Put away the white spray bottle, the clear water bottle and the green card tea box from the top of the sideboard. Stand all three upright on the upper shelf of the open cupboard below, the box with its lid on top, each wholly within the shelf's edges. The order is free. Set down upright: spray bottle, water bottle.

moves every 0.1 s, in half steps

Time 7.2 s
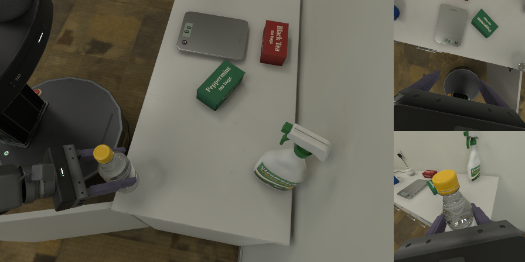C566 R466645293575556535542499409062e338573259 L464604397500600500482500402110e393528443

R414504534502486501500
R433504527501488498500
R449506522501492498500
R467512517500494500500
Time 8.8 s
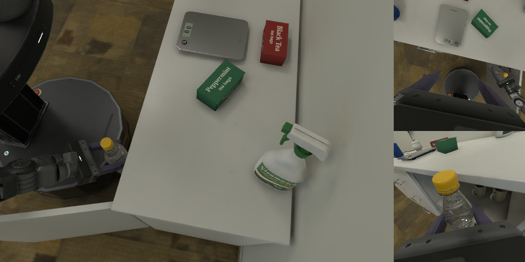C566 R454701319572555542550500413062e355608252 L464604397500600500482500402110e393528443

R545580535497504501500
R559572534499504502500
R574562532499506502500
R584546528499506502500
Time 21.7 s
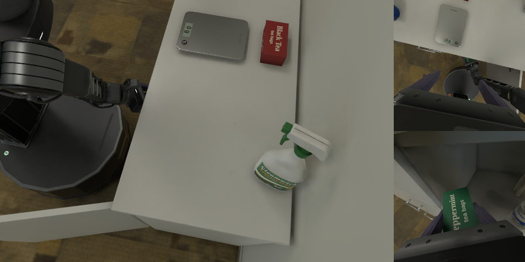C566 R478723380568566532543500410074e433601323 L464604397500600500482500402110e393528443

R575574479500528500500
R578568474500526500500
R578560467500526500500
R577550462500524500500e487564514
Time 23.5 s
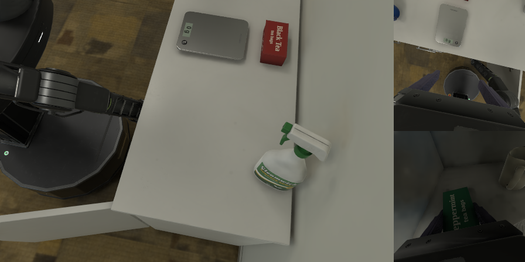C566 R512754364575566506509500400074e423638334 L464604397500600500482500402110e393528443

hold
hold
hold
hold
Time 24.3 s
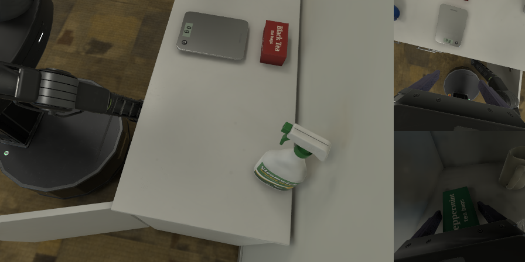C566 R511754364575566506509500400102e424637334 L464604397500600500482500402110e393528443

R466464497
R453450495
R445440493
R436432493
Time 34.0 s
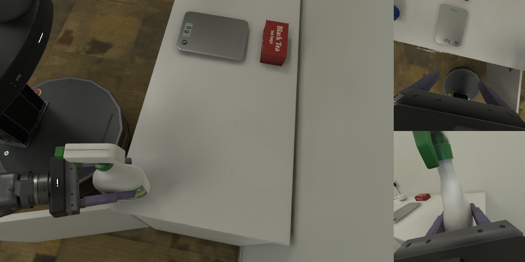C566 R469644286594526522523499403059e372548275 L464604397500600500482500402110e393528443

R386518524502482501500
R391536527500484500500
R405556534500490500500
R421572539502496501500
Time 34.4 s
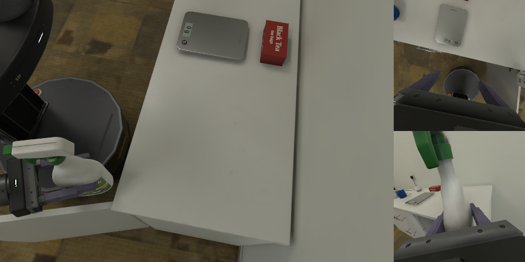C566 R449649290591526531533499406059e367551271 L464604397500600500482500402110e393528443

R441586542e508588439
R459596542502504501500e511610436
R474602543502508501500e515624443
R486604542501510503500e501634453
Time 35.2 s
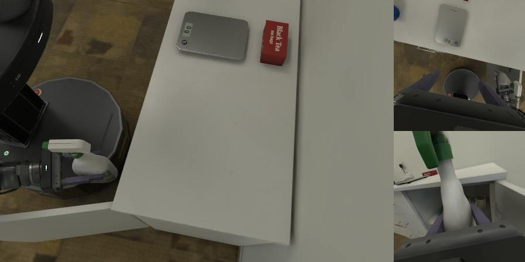C566 R440697308595525520521499402059e367607253 L464604397500600500482500402110e393528443

R525602530501516503500
R536598527501518503500
R550592520502518501500
R564586511500518500500
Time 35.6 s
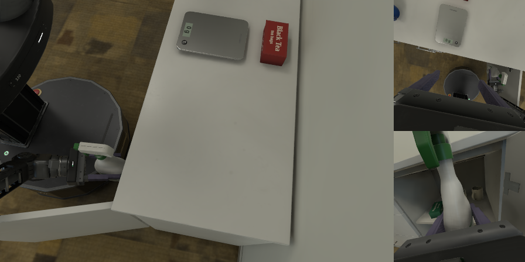C566 R448720313597525507507500400059e368635260 L464604397500600500482500402110e393528443

R580570499499518502500
R593550488501518503500
R602526474501516503500
R606508465500514500500
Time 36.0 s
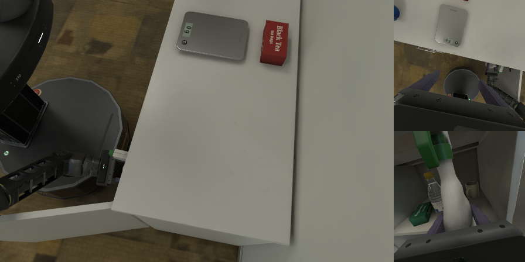C566 R468733310596526494494500400059e376648271 L464604397500600500482500402110e393528443

R605496463500512500500
R598490464500512500500
R583488467500510500500
R569490474501508498500
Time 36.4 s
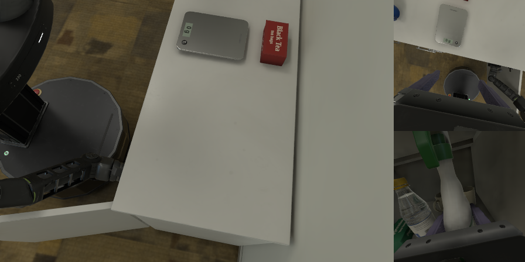C566 R489733302595526485485500401059e386649276 L464604397500600500482500402110e393528443

R552492481501506498500
R538494485500504500500
R529500490500504500500
R522508491
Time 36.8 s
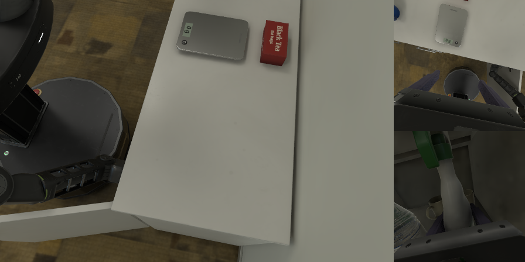C566 R499734299595526482481500402059e391650281 L464604397500600500482500402110e393528443

R512516495
R505516498
R500508500
hold
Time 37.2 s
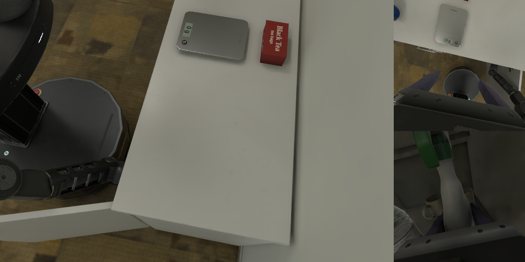C566 R500737298595525481481500402059e393652284 L464604397500600500482500402110e393528443

hold
R498500499500500500540
R500500500500500500540
R499502502499500502540
R499500502499500502540
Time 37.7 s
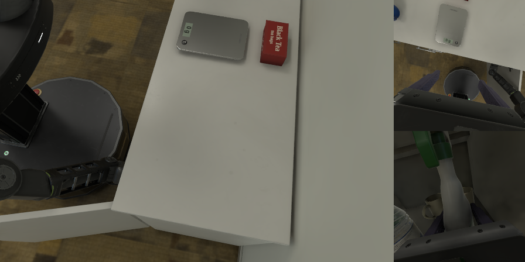C566 R500738298595526481481500402064e393652284 L464604397500600500482500402110e393528443

R498498499500500500533
R498498499
hold
hold
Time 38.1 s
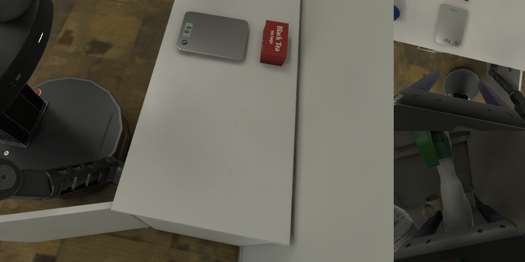C566 R500738298595526481481500402100e393652284 L464604397500600500482500402110e393528443

R497498501
R483494503
R463490507
R442486509e464494469
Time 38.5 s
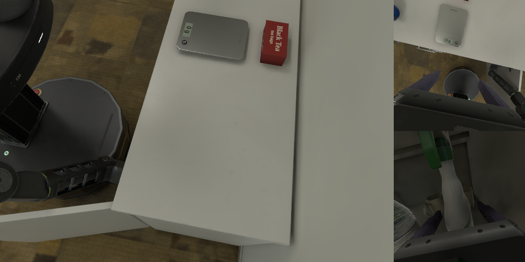C566 R496737299595526481481500402102e391652282 L464604397500600500482500402110e393528443

R427480513e455494465
R416476517
R409474518501500498508
R404480518
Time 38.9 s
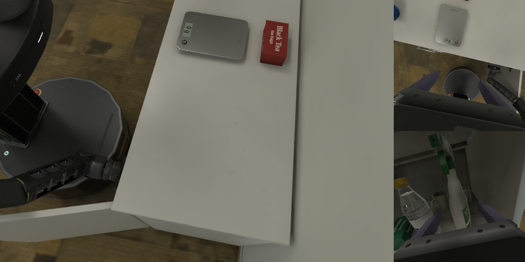C566 R478733302595527481480500402102e381649274 L464604397500600500482500402110e393528443

R405486516
R416494512498498499500e446502482
R431500509e436510489
R448500506500500500500e452508494
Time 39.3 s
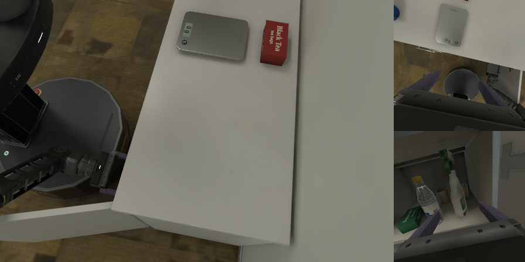C566 R462731305595527482481500402110e369649269 L464604397500600500482500402110e393528443

R466500506e475504497
R483500503e489502499
hold
hold
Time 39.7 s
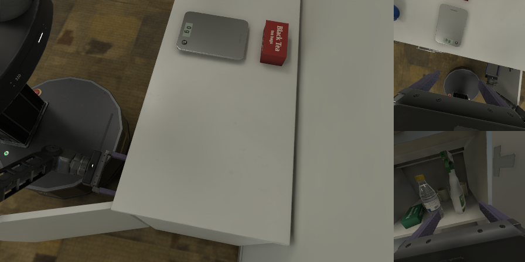C566 R456731305595527482481500402110e365649269 L464604397500600500482500402110e393528442

R499498502
hold
hold
hold
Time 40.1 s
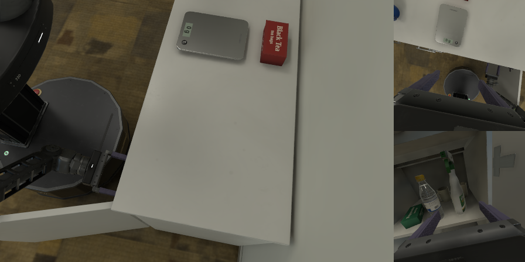C566 R456731306595527482481500402110e365649269 L464604397500600500482500402110e393528442

hold
hold
hold
hold
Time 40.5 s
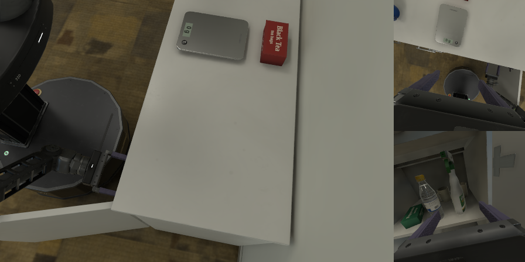C566 R456731306595527482481500402110e365649269 L464604397500600500482500402110e393528442

done
